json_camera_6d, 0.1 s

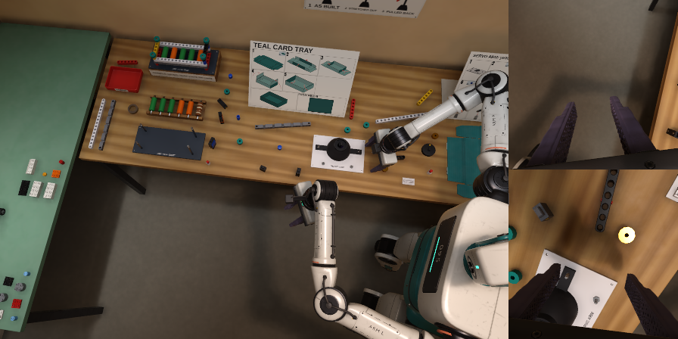R 468 -48 1528, -6 22 97, 14 97 -21, 95. L 126 157 1310, -29 37 88, -27 -91 30, 50. Base. Camera 1524, -4 -30 -95
{"right": {"position": [0.468, -0.048, 1.528], "rotation": [0.989, -0.122, 0.089, 0.139, 0.967, -0.214], "gripper": 0.095}, "left": {"position": [0.126, 0.157, 1.310], "rotation": [-0.919, 0.153, -0.362, -0.270, -0.915, 0.300], "gripper": 0.050}, "base": [0.000, 0.000, 0.000]}

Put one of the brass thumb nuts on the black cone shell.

{"right": {"position": [0.514, -0.027, 1.527], "rotation": [0.898, -0.426, 0.112, 0.441, 0.861, -0.252], "gripper": 0.055}, "left": {"position": [0.126, 0.157, 1.310], "rotation": [-0.919, 0.152, -0.363, -0.270, -0.915, 0.301], "gripper": 0.050}, "base": [0.000, 0.000, 0.000]}
